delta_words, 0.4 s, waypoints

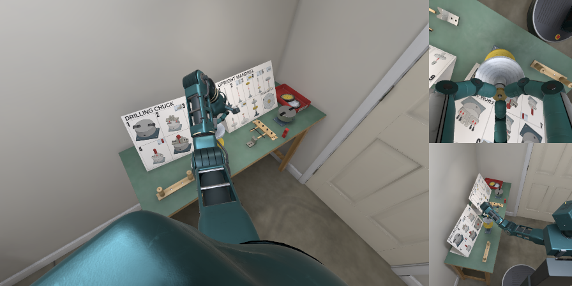R 0 566 535, 0 100 0, -85 0 -52, 16, tips 0 -16 135, 14 8 135, -15 9 135. Base. Head 46 52. Camera 825, 0 79 61, 100 0 0

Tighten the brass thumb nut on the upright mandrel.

R right 1 away 2 cw 38 close 16t500514490i481489484m520488484 B500500500
